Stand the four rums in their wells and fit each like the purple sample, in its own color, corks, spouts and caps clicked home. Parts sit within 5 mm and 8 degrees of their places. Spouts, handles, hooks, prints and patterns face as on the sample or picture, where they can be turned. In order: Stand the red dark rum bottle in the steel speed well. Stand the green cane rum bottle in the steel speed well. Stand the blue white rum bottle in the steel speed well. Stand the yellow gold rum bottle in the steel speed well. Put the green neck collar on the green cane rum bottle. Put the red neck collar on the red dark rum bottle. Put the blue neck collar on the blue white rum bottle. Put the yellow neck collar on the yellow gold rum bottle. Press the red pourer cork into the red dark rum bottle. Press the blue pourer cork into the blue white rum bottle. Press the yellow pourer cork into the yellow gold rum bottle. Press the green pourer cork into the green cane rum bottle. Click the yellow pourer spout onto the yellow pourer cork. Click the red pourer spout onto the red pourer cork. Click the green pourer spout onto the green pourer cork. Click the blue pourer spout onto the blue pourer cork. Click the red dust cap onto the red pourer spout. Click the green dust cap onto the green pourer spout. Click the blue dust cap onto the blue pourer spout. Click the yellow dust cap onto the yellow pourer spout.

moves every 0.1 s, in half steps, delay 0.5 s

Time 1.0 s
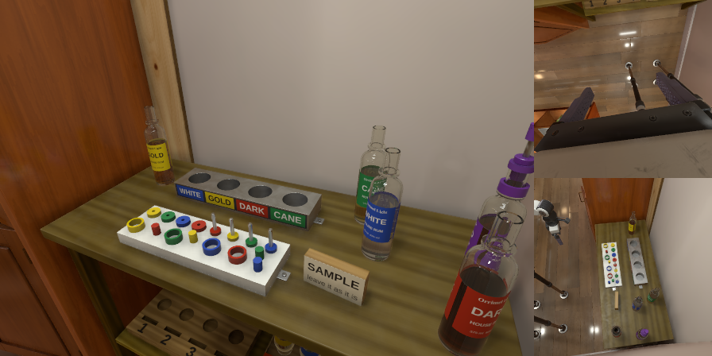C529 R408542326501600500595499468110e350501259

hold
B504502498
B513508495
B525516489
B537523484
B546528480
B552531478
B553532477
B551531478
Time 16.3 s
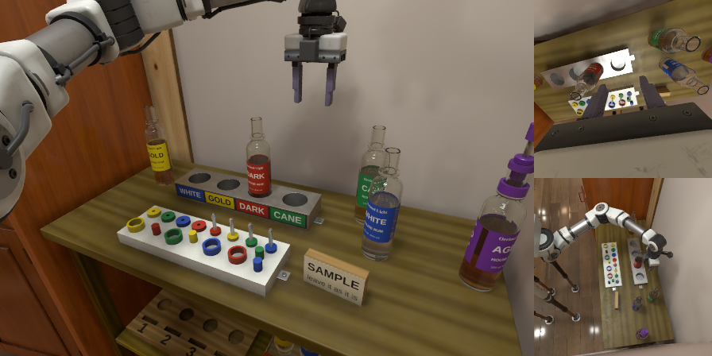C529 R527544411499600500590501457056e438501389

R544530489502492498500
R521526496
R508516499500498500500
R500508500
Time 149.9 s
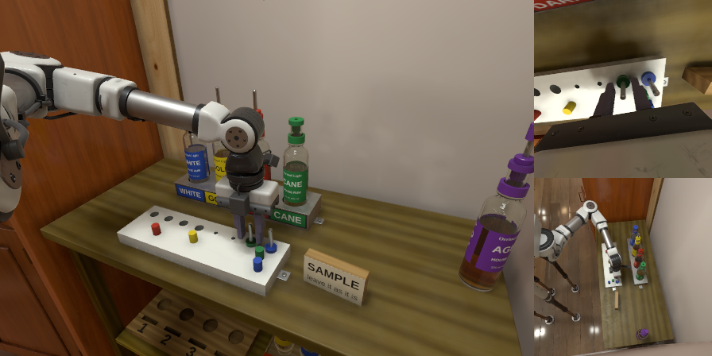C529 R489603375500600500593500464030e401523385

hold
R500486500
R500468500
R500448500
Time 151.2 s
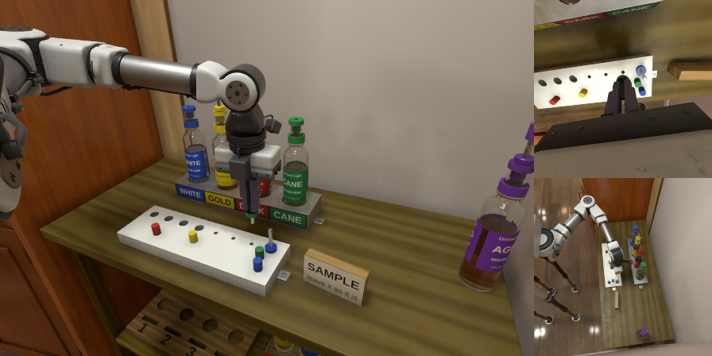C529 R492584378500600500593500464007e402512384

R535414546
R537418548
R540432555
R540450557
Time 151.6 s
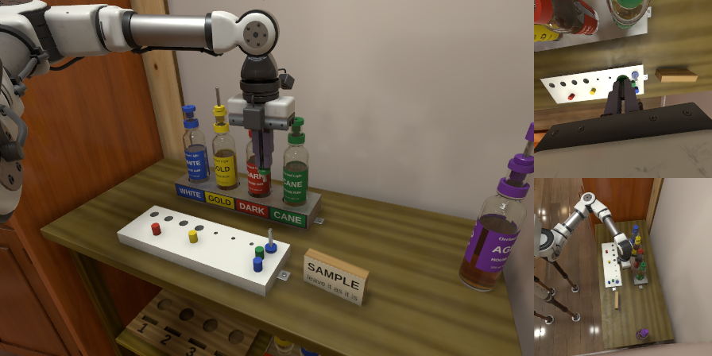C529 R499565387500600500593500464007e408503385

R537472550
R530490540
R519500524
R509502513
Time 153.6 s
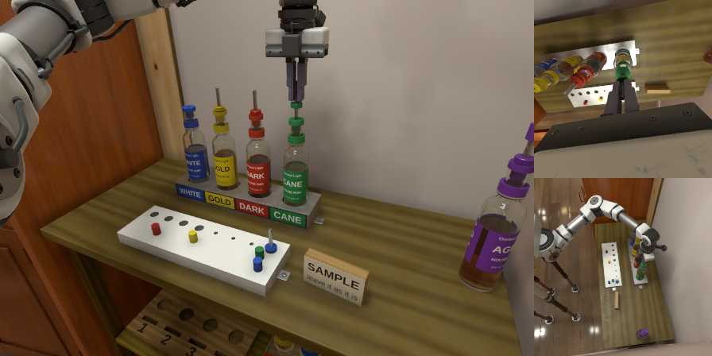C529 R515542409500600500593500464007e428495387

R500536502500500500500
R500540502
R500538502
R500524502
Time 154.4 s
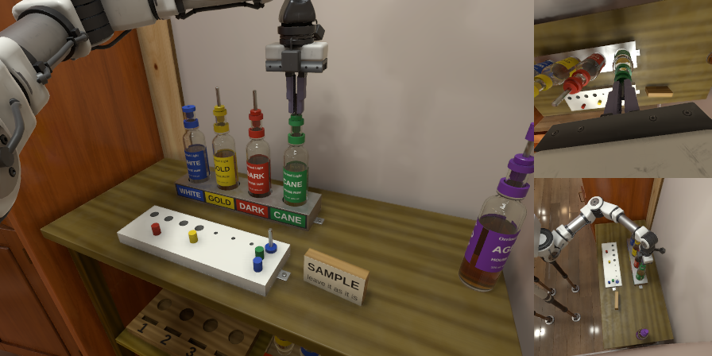C529 R515548409501600501593500464007e427498388

R500492500
hold
hold
hold
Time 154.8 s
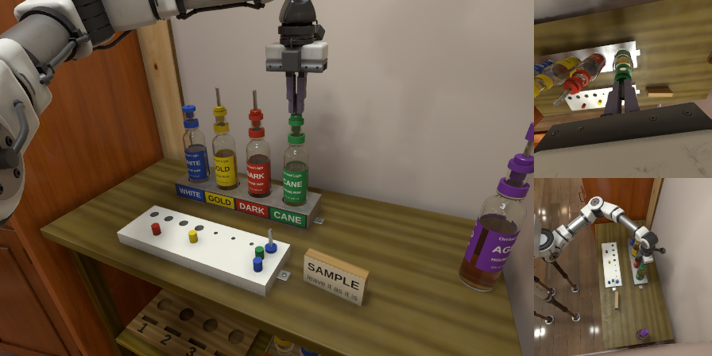C529 R515548409500600500593500464007e427498388

hold
R500500500
R500502498500500500523
R500502498
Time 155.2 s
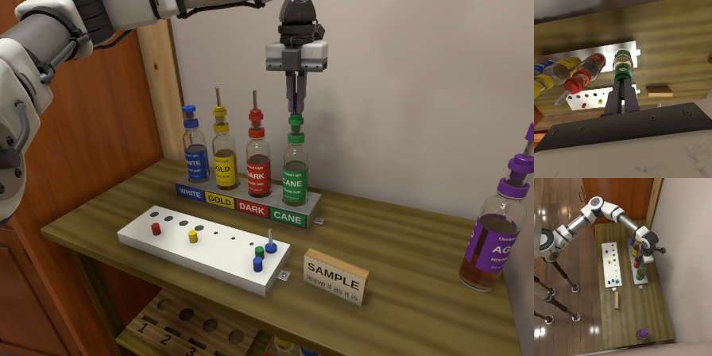C529 R515548409500600500593500464007e427498388

hold
hold
hold
hold
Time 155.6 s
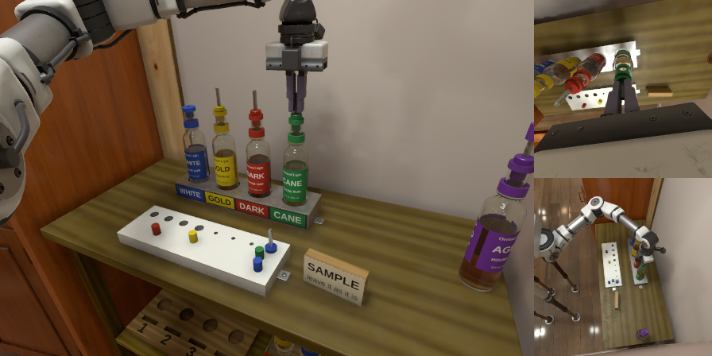C529 R515548409500600500593500464007e427498388

hold
hold
R500486500
R498470500
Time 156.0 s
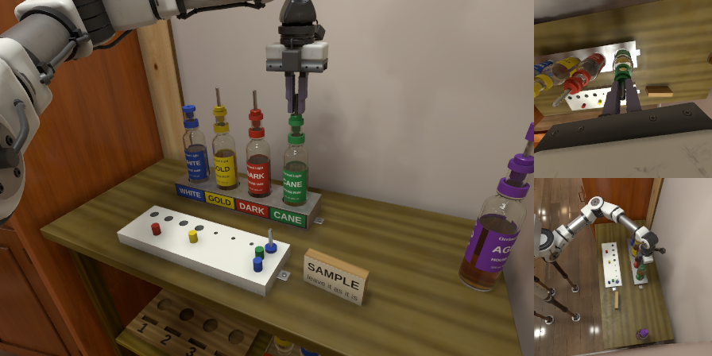C529 R515548409500600500593500464018e427498388

R497448494
R492442481
R481468454
R470506426
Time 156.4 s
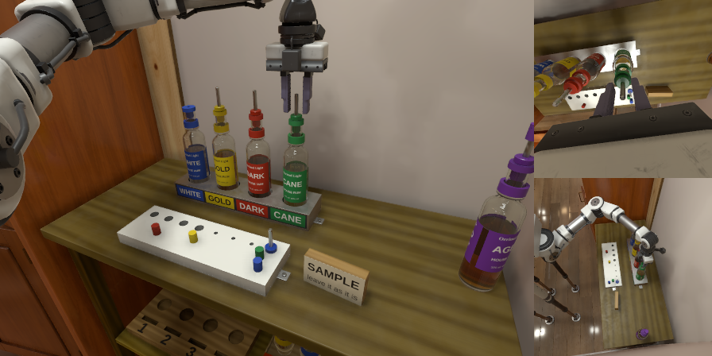C529 R515548409500600500593500464030e427498388

R469544420
R470568426
R475584437
R478590443
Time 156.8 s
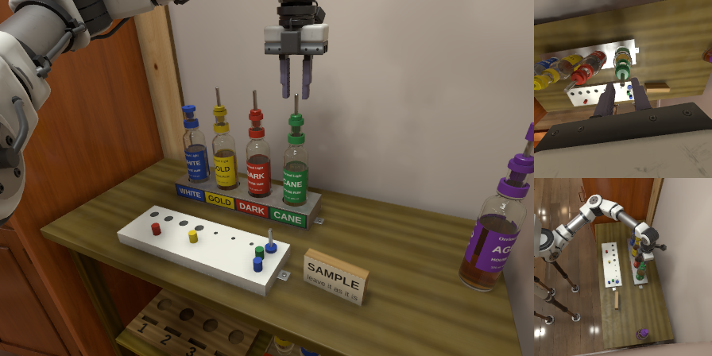C529 R515539407500600500593500464030e427493387

R480592447
R481594452
R481596458
R482598460
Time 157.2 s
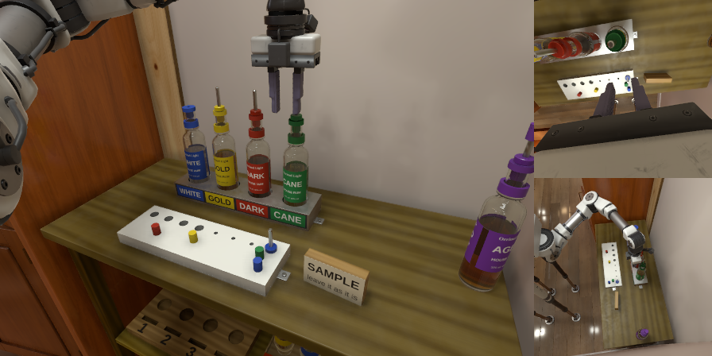C529 R508545392500600500593500464030e418495386

R486592462
R487584468
R491566477
R494550483
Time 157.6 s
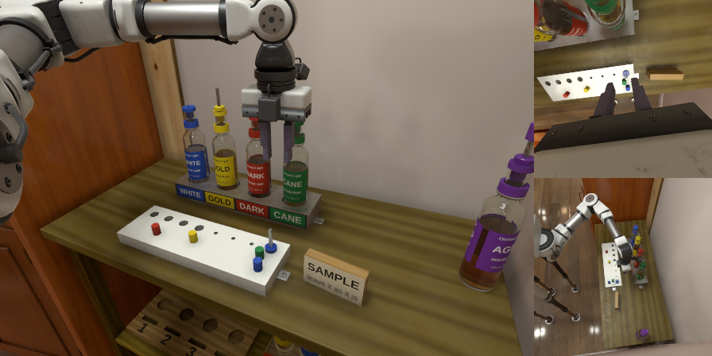C529 R504564381500600500593500464030e413503387

R497530492
R498516498
R500506500
hold
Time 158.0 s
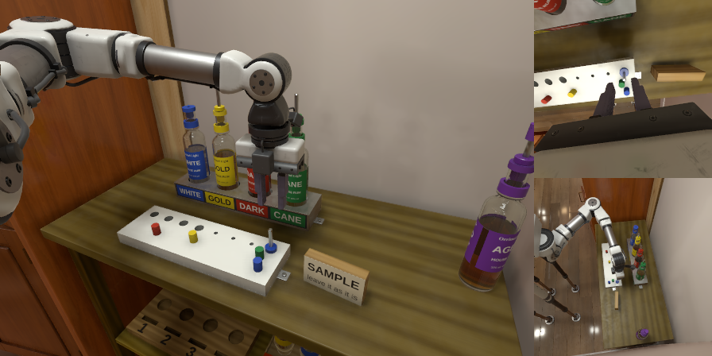C529 R501584373500600500593500464030e412511388

hold
hold
hold
hold
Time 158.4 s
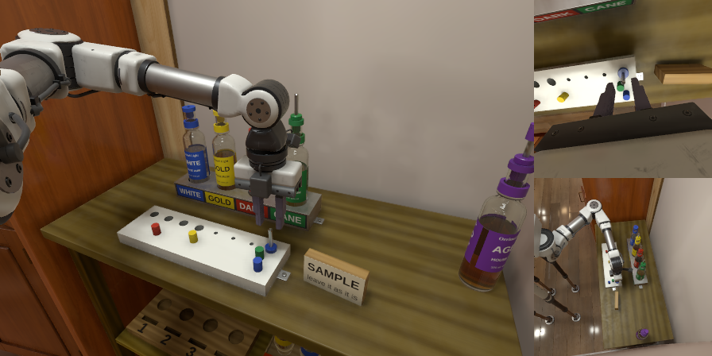C529 R500591371500600500593500464030e412515388

hold
R500526500
R498550498
R498556498
R500546498
R500528500
R500512500
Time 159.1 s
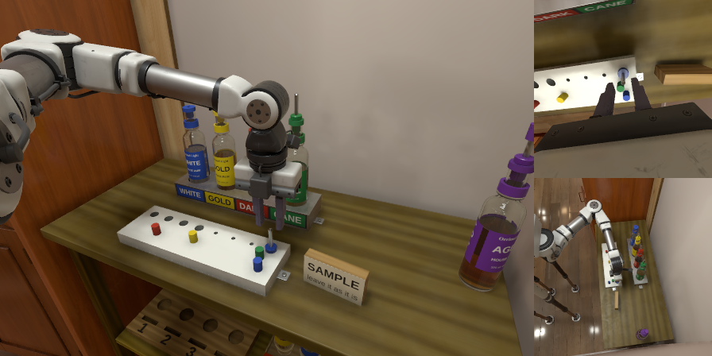C529 R500592371500600500593500464030e412515388

hold
R500500500500500500470
hold
hold
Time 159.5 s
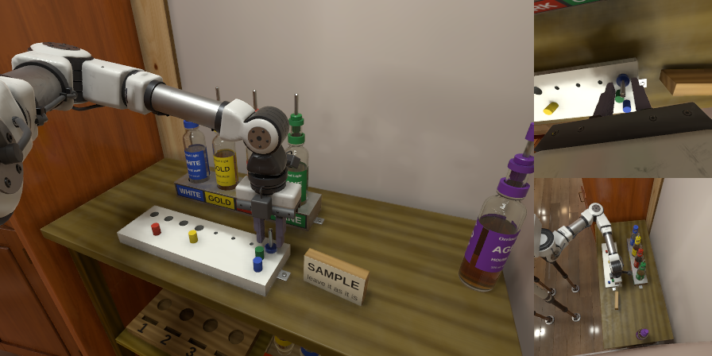C529 R499603370500600500593500464030e413520389

hold
hold
hold
hold
hold
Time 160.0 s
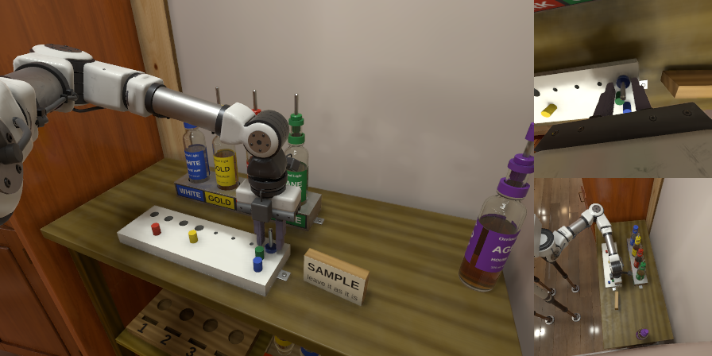C529 R499603370500600500593500464030e413521389

R500484500
R500466500
R498442500
R493426507e481466494
R479420530e463464486
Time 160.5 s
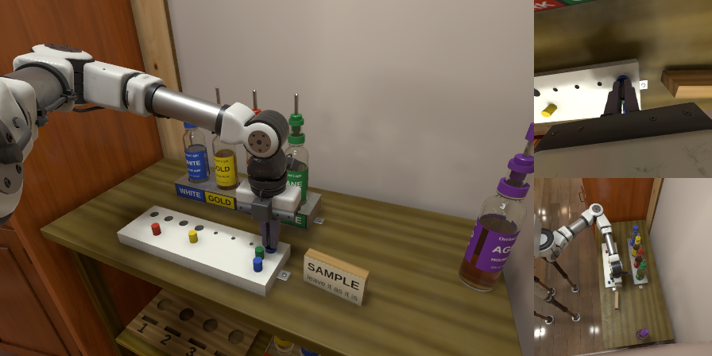C529 R499603370500600500593500464007e413521389

R462424556
R450432573
R445436578
R443442580
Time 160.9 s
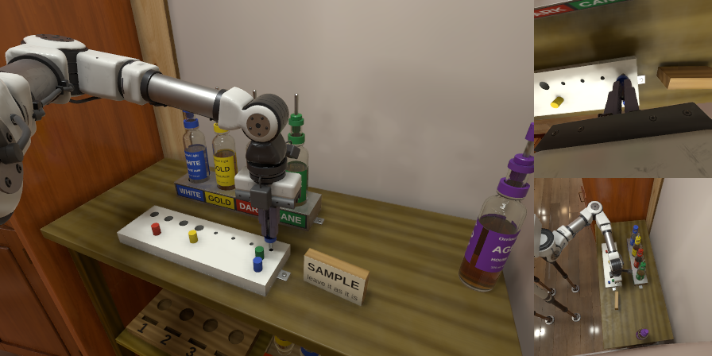C529 R499595370500600500593500464007e412517388

R441442580
R443440578
R443438578
R443438576
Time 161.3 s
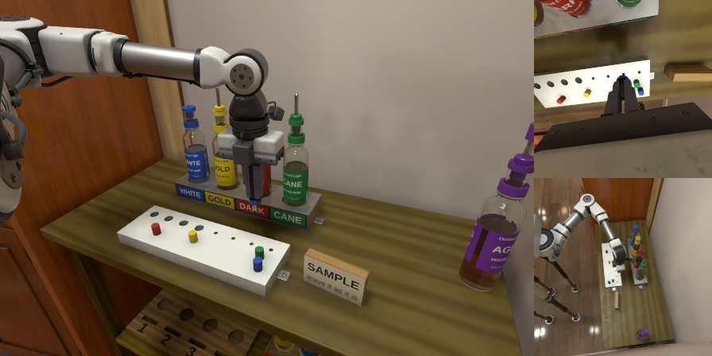C529 R491579382500600500593499464007e402509384

R441436574
R443434574
R443434574
R443436576
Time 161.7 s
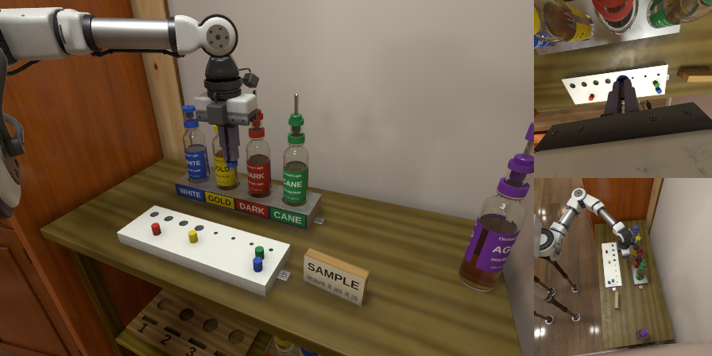C529 R479566399501600500593499464007e391504378

R445440576
R449452579
R455466578
R463482564
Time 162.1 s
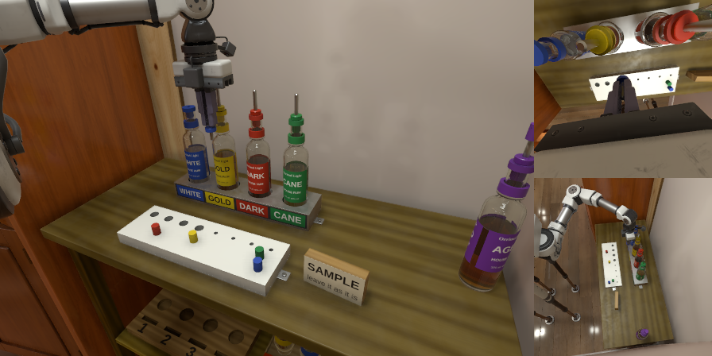C529 R467553415501600500593499464007e387500374

R474492549
R485498530
R492500517
R497502508
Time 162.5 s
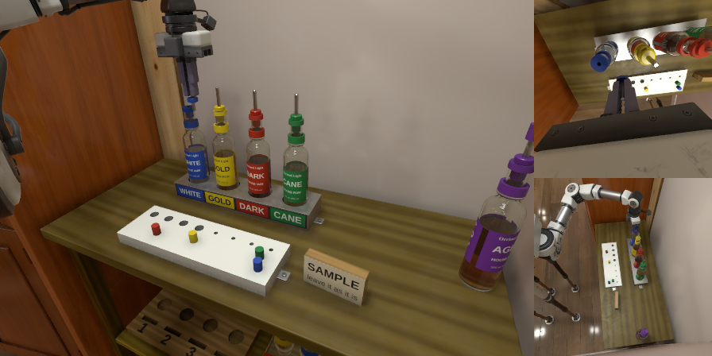C529 R456541432501600499593499464007e387497373

hold
hold
hold
hold
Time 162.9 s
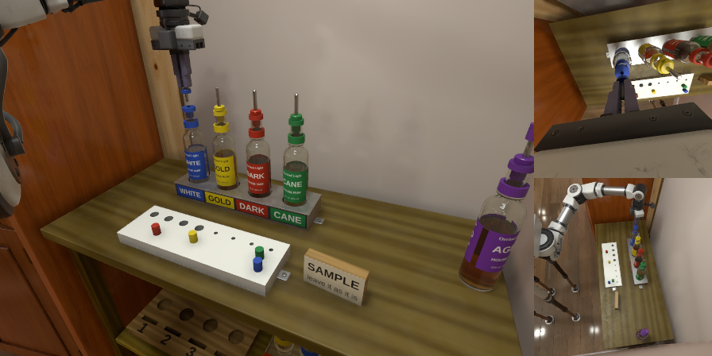C529 R451540441500600500593500464007e390496375

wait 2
R502506498
R502514498
R500520498
R500520500
R500522500
R500526500
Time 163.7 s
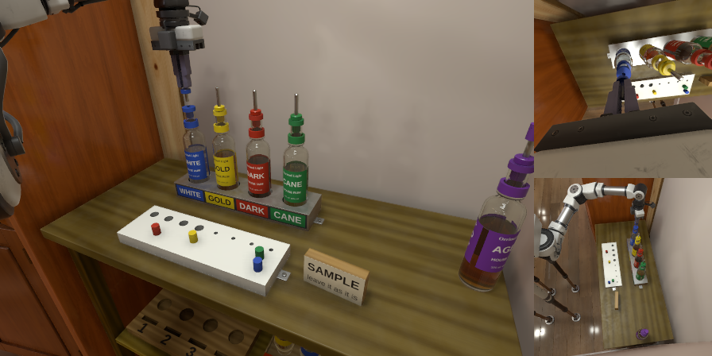C529 R451540442500600500593500464007e390497375

R500530500
R500532500
R500530500
R500536502
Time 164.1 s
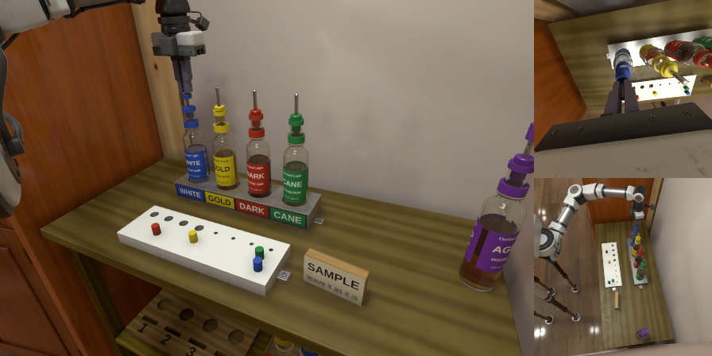C529 R451543441500600500593500464007e390498375

R500538502
R500536502
R500524504
R500510504
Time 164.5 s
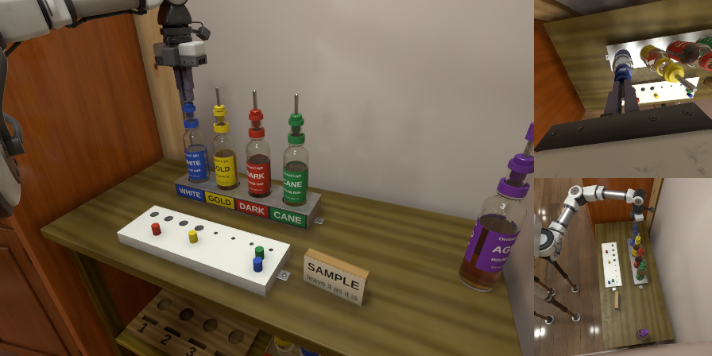C529 R451548441500600500593500464007e389501376

R500502502
R500496500
R498492500
hold
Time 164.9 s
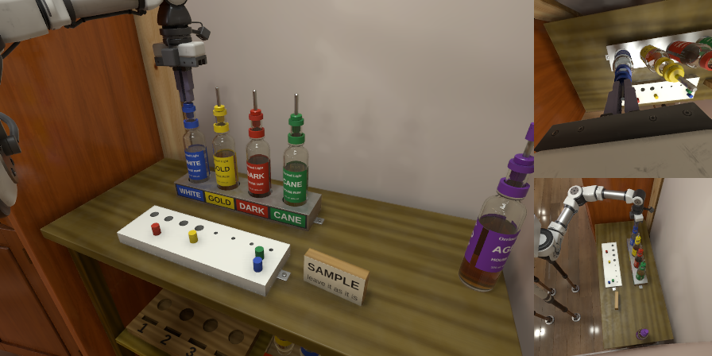C529 R451548441500600501593500464007e389501376

R500492500
hold
hold
hold
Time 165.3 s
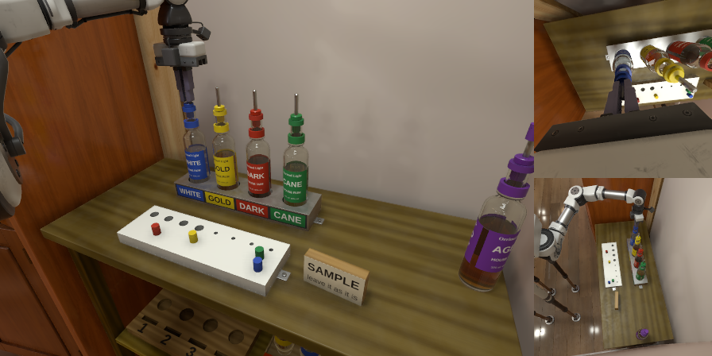C529 R451548441500600500593500464007e389501376

R500500500
R500502500500500500523
R500502500
hold
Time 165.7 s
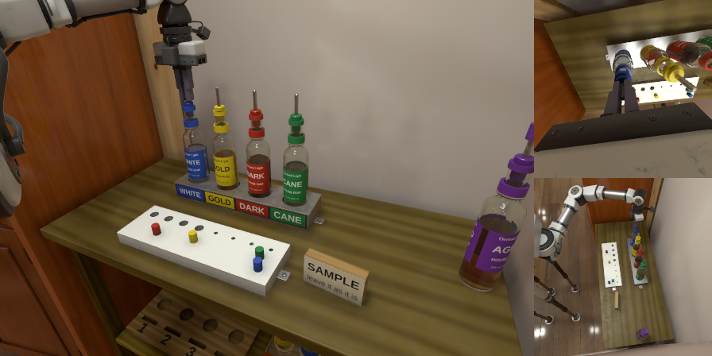C529 R451548441500600500593500464007e389500376

hold
hold
hold
hold
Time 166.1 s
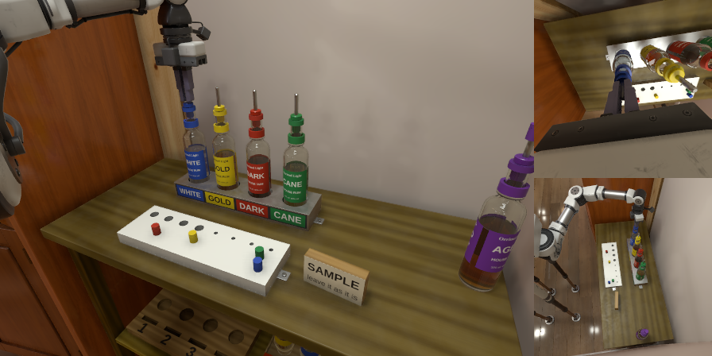C529 R451548441500600500593500464007e389501376

hold
R500486498
R500470498
R499448494
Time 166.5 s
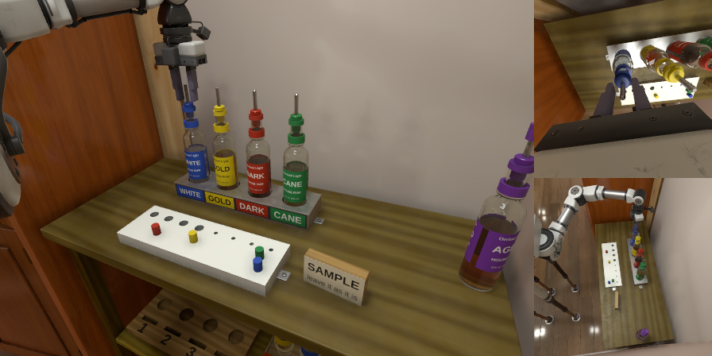C529 R451548441500600500593500464030e389501376

R496440481
R487464450
R479500421500500500503
R476538413
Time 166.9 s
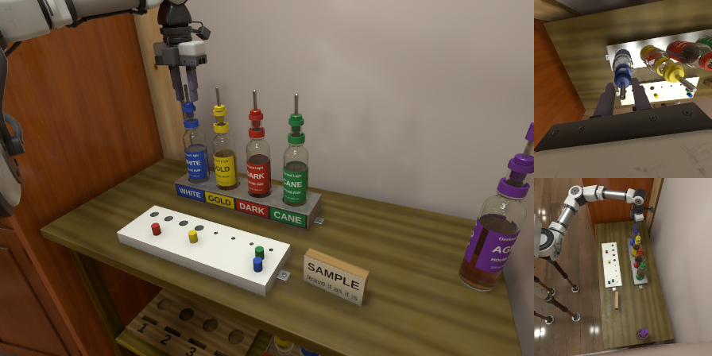C529 R451547441500600500593500464030e389500376

R479564419
R482582428
R481586432
R481588434
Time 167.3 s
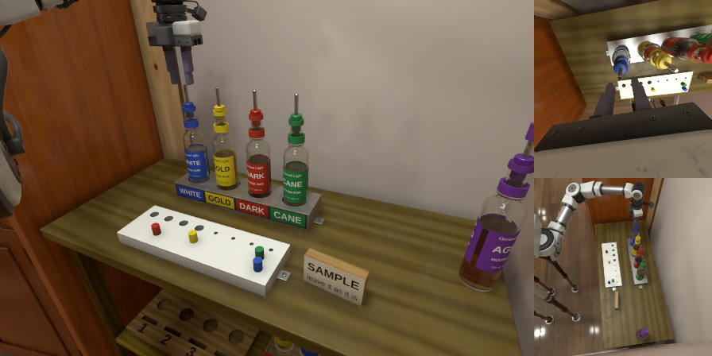C529 R450537437500600500593500464030e387495373

R483588436
R485588438e466532466
R485588440500500502500e468530466
R483588438
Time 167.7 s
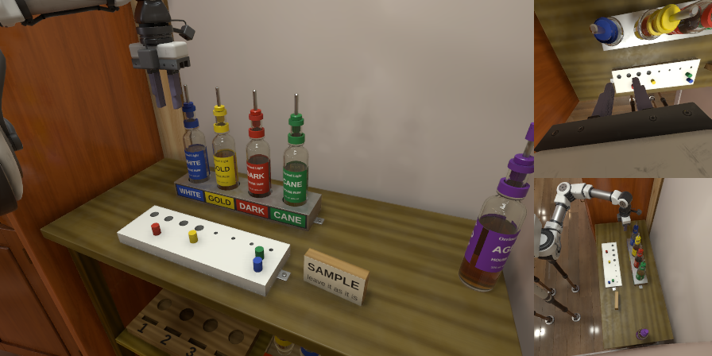C529 R446549420500600500593500464033e374500363

R483588438
R484582444
R487574450
R490560461
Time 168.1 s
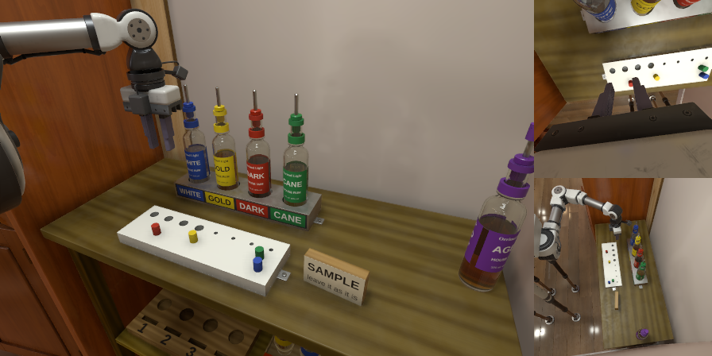C529 R442567406501600500593500464033e365508356

R493544473
R496528485
R499516494
hold
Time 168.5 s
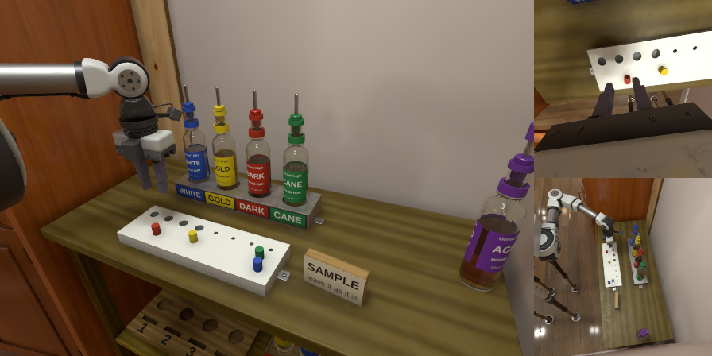C529 R439585393500600500593500464033e360516349

R500502500
hold
hold
hold
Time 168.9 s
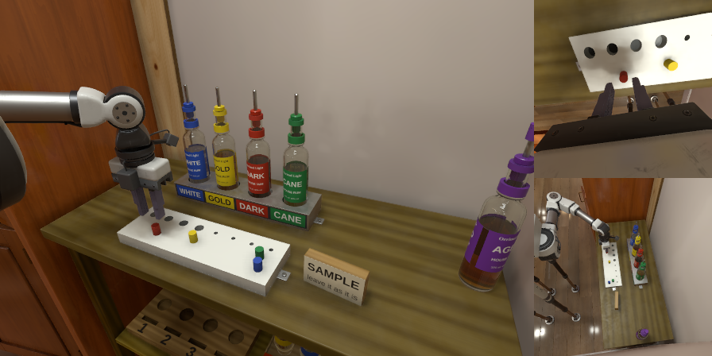C529 R437595387500600500593500464033e357520345

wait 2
R500520500
R500540500
R500546500e502530502
R500540502
R500524500
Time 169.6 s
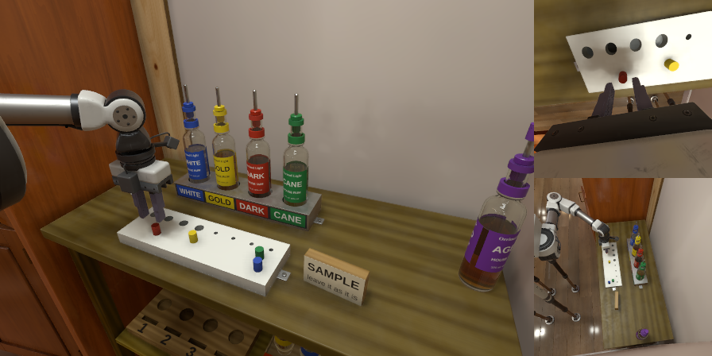C529 R437596387500600500593500464033e357521346

hold
R498500500
R498500500500500500467
hold
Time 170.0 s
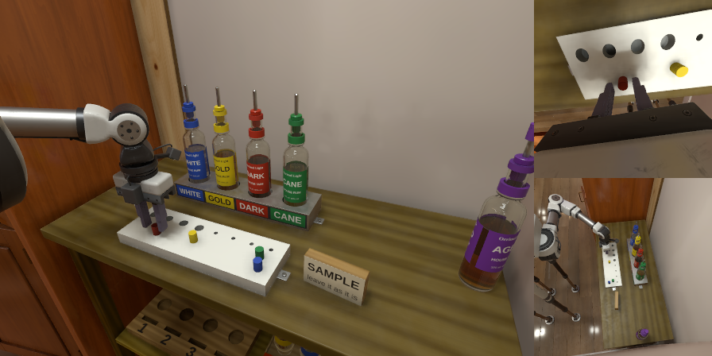C529 R437604387500600500593500464033e358524346

R500500500
hold
hold
hold
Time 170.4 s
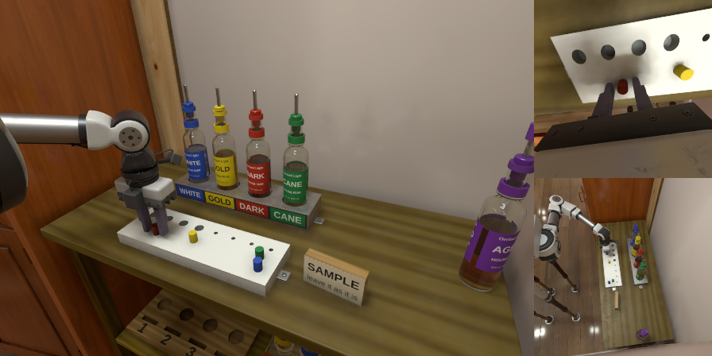C529 R437606387500600500593500464033e358526346

hold
hold
R500484500
R502468502
R511446505
